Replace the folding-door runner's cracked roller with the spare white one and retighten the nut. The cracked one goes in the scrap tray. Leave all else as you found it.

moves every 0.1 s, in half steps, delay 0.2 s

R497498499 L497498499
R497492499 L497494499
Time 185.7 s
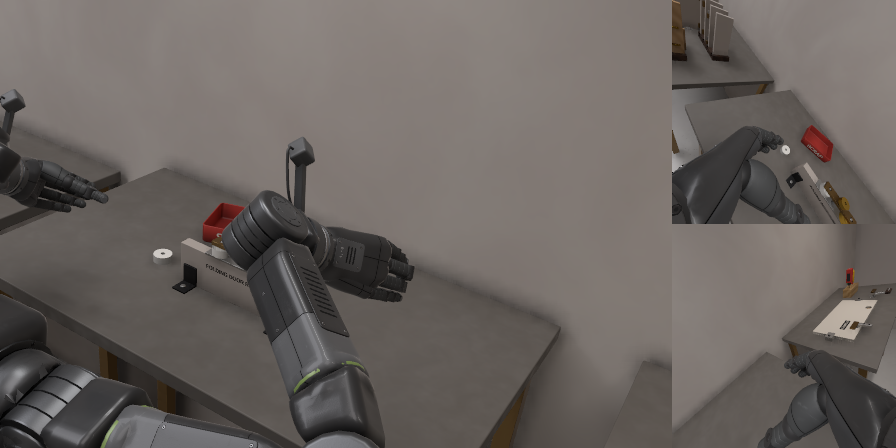C528 R521624466506560580599505489096t515488623i521606624m504606625r487607622l472604602e517619360 L417640526585545528544468416096t515512623i521394624m504394625r487393622l472396602e333649528

R496480497e491474491 L496482497e493478495
R496464497502500499500e486448485 L496466497502500499500e486458489
R496450495e482426480 L496450497e479442484
R496444495e478414482 L494442496e481438483
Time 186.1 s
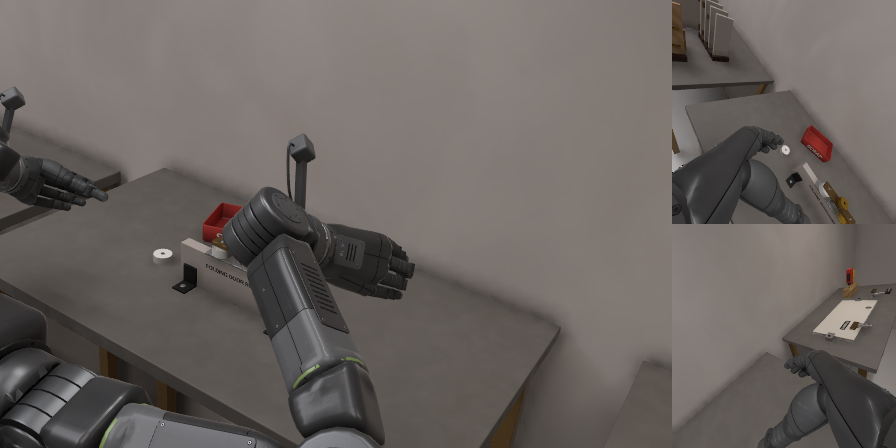C528 R521621466506560580599505489096t515488623i521606624m504606625r487607622l472604602e515614359 L417637525585545528544469416096t515512623i521394624m504394625r487393622l472396602e332645528

R496438497e476408483 L496438497e486434485
R497444499e481416487 L497446499e487440486
R498448501e484424490 L499450503e487446486
R498454501e488430493 L499454503e487450486
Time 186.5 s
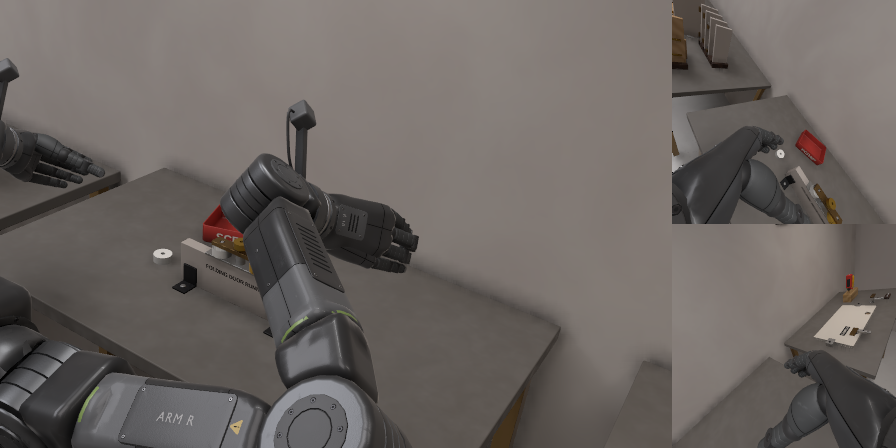C528 R521610466506559580599504489096t515488623i521606624m504606625r487607622l472604602e511598356 L416626525585544528544469416096t515512623i521394624m504394625r487393622l472396602e329633525

R499452503e488430493 L499454503e489450485
R499452503e488432494 L498454501e489450487
R499454503e489434496 L498454501e490450489
R498456501e489438496 L498456501e492452488
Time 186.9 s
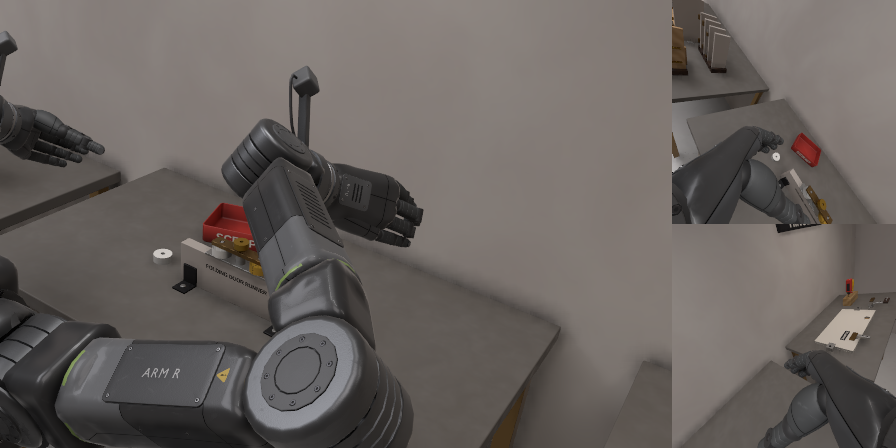C528 R521601466506560580599505490096t515488623i521606624m504606625r487607622l472604602e509584354 L416617525585544528544469416096t515512623i521394624m504394625r487393622l472396602e327623522

R498454501e489438496 L499456503e493452490
R501456502e490438498 L499458503e494454492
R499456503e493440499 L499456503e494454492
R499458503e493440499 L499458503e494454492
